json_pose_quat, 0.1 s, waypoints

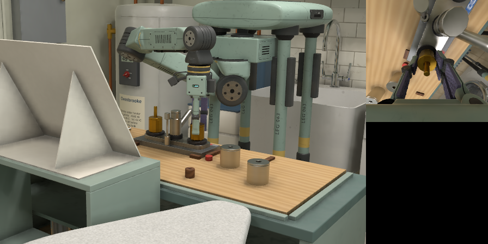R 576 106 87, 0 0 -100, -91 -41 0, 39. Camera 1732 893 412, -79 -57 -22, -59 81 2
{"arm": {"position": [0.576, 0.106, 0.087], "rotation": [0.001, -0.839, 0.545, 0.000], "gripper": 0.039}}

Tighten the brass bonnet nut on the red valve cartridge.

{"arm": {"position": [0.577, 0.106, 0.087], "rotation": [0.001, -0.749, 0.662, 0.000], "gripper": 0.029}}
